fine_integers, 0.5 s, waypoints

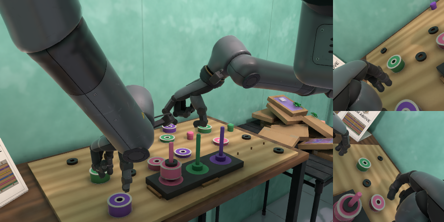R 440 39 171, 0 -1 -100, 93 37 0, 26, tips 17 17 108, 27 75 109, 6 44 75, -13 40 66. L 444 261 96, 1 0 -100, -100 -1 -1, 67, tips 17 -5 124, 27 -88 125, 6 -89 125, -13 -40 66. Camera -78 562 447, 72 -63 -31, -66 -75 0
43981,3880,17076,17664,25903,-41,2587,1713,1723,10785,2660,7548,10871,560,4373,7519,-1312,4034,6630,44372,26117,9634,-22308,22071,-69,6713,1678,-486,12361,2737,-8849,12471,560,-8850,12475,-1309,-4000,6647

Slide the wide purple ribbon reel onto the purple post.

46287,-15280,15287,21096,23179,-154,2572,1710,1636,10785,2687,7533,10874,560,4346,7481,-1320,4033,6641,43106,26266,8321,-22302,22078,-68,6735,1642,-438,12362,2762,-8862,12472,560,-8866,12478,-1324,-4006,6617
